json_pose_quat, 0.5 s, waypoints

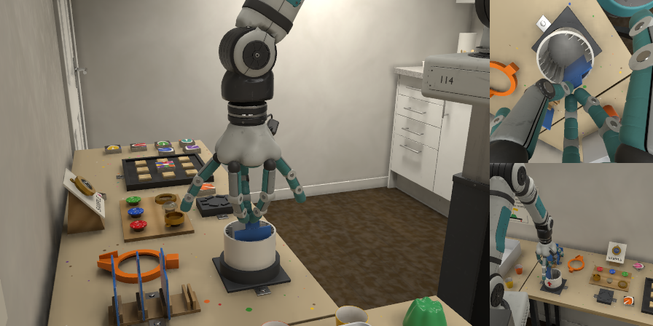R 555 -112 130, 0 -1 -100, 37 93 -1, 5, tips 0 -9 146, 98 -32 140, 7 9 148, -7 9 148, -98 -32 140. Base. Camera 919 472 437, -50 -81 -31, -85 53 -1
{"arm": {"position": [0.555, -0.112, 0.130], "rotation": [0.001, -0.186, -0.982, 0.003], "gripper": 0.005, "thumb": [0.000, -0.009, 0.146], "index": [0.098, -0.032, 0.140], "middle": [0.007, 0.009, 0.148], "ring": [-0.007, 0.009, 0.148], "little": [-0.098, -0.032, 0.140]}, "base": [0.000, 0.000, 0.000]}

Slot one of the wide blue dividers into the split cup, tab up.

{"arm": {"position": [0.633, -0.113, 0.137], "rotation": [-0.001, -0.526, -0.851, 0.002], "gripper": 0.014, "thumb": [0.000, -0.014, 0.146], "index": [0.110, -0.035, 0.132], "middle": [0.009, 0.012, 0.147], "ring": [-0.009, 0.012, 0.147], "little": [-0.110, -0.035, 0.132]}}
